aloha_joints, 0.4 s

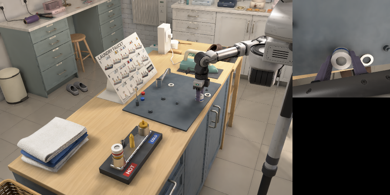R joints 86 88 -96 139 -96 88 49, 545 -91 30, 0 0 -100, 6 -100 0, 42. Torso joints 669. Base. Camera 106 1108 838, 46 -70 -54, -85 -52 -5
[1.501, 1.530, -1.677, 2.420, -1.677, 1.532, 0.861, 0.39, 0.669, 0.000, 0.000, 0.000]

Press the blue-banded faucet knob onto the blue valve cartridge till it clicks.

[1.484, 1.547, -1.633, 2.425, -1.634, 1.549, 0.880, 0.30, 0.669, 0.000, 0.000, 0.000]
